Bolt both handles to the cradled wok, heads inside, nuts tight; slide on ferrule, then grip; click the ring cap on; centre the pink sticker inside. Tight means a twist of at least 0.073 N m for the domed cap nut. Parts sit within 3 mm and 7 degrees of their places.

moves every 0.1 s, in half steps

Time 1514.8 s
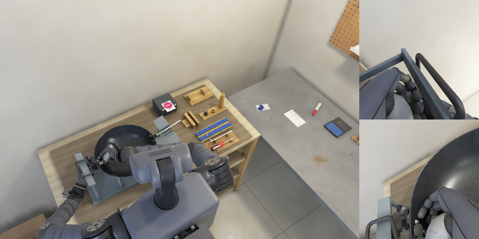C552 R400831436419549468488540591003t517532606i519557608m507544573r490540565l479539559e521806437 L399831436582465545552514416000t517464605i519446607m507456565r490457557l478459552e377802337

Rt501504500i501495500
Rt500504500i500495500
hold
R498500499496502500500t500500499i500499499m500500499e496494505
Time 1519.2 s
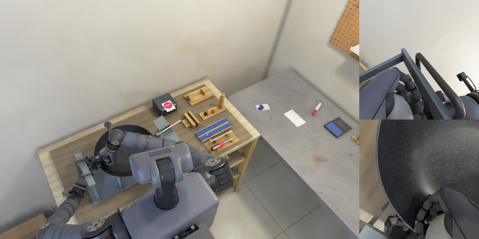C552 R400831435419549467545587520000t516535606i519552607m506544568r490540561l478540555e504802434 L399831437582465545552514416000t517464605i519445608m507456565r490457557l478459552e377802337

R499498497421544466500
R499498497450528480500
hold
R500500500496502498500
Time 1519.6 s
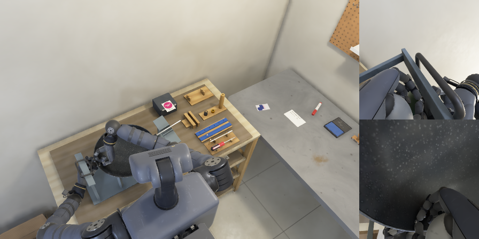C552 R400830435420549465557579477000t516535607i519552607m506544567r490541560l478540555e497801431 L399831437582465545552514416000t517464605i519445608m507456565r490457557l478459552e377802337

hold
hold
R501500503530484511500i500499500r500501499l500500499
R503500503561466525500t501501499r500500499l500500499e540510518
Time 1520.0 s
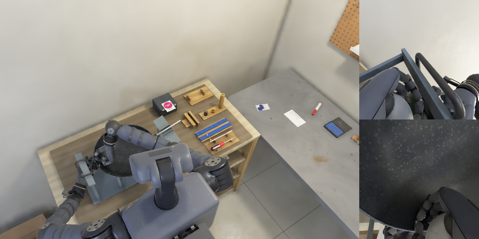C552 R400830435420549465556582486000t516535607i519552607m506544567r490541560l478540554e498801432 L399831437582465545552514416000t517463605i519445608m507456565r490457557l478459552e377802337

R503500503577456533500t500499500i500501500r500499500l500500501
R504502502581452534500t499498500i500502500r500499501l500500501
R504502502581452534500t499496500i500504500
R501500503581454534500e561510516
